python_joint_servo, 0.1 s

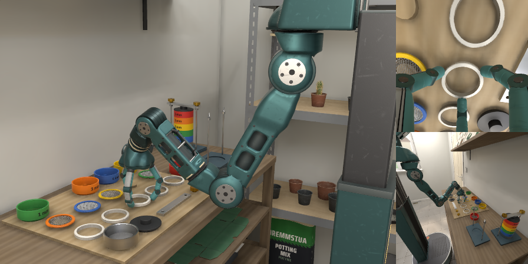R joints -16 18 117 -22 -101 -156, 481 76 30, -1 0 -100, -95 32 1, 68, tips 0 -41 152, 37 21 152, -37 21 152. Torso joints 637. Base. Camera -184 979 509, 45 -86 -25, -88 -47 2
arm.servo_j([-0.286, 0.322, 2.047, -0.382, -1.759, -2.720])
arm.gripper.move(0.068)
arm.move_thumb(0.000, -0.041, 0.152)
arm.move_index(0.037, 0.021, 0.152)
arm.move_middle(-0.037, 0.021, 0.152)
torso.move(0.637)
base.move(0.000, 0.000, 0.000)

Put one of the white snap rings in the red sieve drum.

arm.servo_j([-0.225, 0.343, 2.087, -0.371, -1.801, -2.756])
arm.gripper.move(0.053)
arm.move_thumb(0.000, -0.036, 0.151)
arm.move_index(0.030, 0.018, 0.151)
arm.move_middle(-0.030, 0.017, 0.151)
